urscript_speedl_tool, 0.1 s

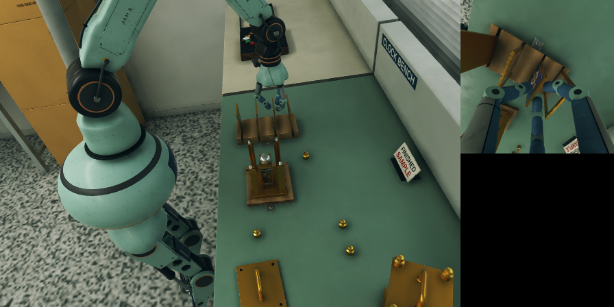R 33 646 923, -1 100 0, 100 1 -1, 22, tips 0 -19 145, 17 10 145, -16 9 145. Base. Camera 755, -11 66 74, 99 17 0

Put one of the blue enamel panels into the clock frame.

speedl(in_tool([0.000, 0.000, 0.000, 0.00, 0.00, 0.00]), a=5)
rq_move(201)
set_thumb([0.000, 0.000, 0.000])
set_index([0.000, 0.000, 0.000])
set_middle([0.000, 0.000, 0.000])
set_base([0.000, 0.000, 0.00])
